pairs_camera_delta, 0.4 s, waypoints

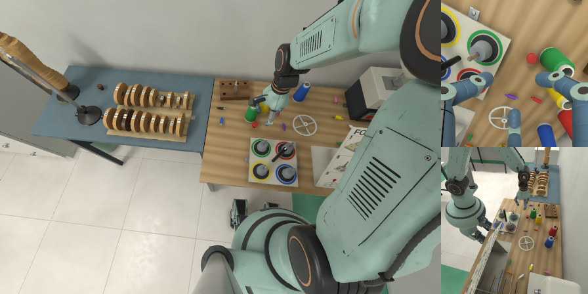R 185 -128 656, 0 37 93, 16 -92 37, 61, tips 0 -38 147, 33 19 146, -33 19 147. Base. Camera 740, 0 -36 -93

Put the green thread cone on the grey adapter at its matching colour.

position x=-15 y=-32 z=+30 rotation rx=+0.5 ry=-13.2 rz=-32.8 grip=-1 thumb thumb_x=+0 thumb_y=+0 thumb_z=+0 index index_x=+0 index_y=+0 index_z=+0 middle middle_x=+0 middle_y=+0 middle_z=+0 | base forward=+0 left=+0 turn_left=+0.0
